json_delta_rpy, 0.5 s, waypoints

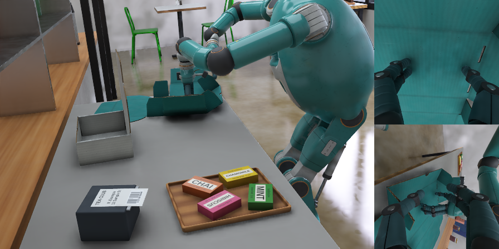R 382 -73 120, 1 87 -49, 3 49 87, 43, tips 0 -33 146, 12 27 147, -12 27 147. L 497 39 18, 1 -1 -100, 1 100 -1, 101, tips 0 60 145, 12 -58 146, -12 -58 146. Base. Camera 443 1693 550, 4 -93 -35, -100 -1 -8

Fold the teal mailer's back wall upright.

{"right": {"position": {"x": 59.5, "y": -6.0, "z": 38.2}, "rotation": {"roll": 0.2, "pitch": -3.2, "yaw": 0.0}, "grip": 0.31, "thumb": {"thumb_x": 0.0, "thumb_y": 3.4, "thumb_z": 0.2}, "index": {"index_x": 0.0, "index_y": 0.3, "index_z": 0.1}, "middle": {"middle_x": 0.0, "middle_y": 0.3, "middle_z": 0.1}}, "left": {"position": {"x": -0.4, "y": 0.6, "z": -15.8}, "rotation": {"roll": 0.1, "pitch": 0.1, "yaw": 0.0}, "grip": 0.68, "thumb": {"thumb_x": 0.0, "thumb_y": -5.9, "thumb_z": 2.0}, "index": {"index_x": 0.0, "index_y": -2.5, "index_z": 1.2}, "middle": {"middle_x": 0.0, "middle_y": 0.4, "middle_z": 0.1}}}
